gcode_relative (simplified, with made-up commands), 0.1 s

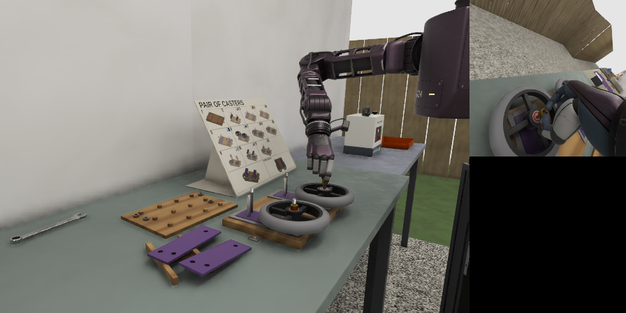R 342 5 80, 0 0 -100, 0 100 0, 4, tips 14 26 90, 15 49 93, 6 37 55, -8 35 49, -18 35 44. Base. Camera 493 803 307, 9 -97 -21, -100 -9 1

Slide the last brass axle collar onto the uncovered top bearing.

G91 G1 X0.1 Y-0.1 Z-3.7 A0.0 B0.0 C0.0 S0.1
M100 (thumb) -1.0 0.0 0.0
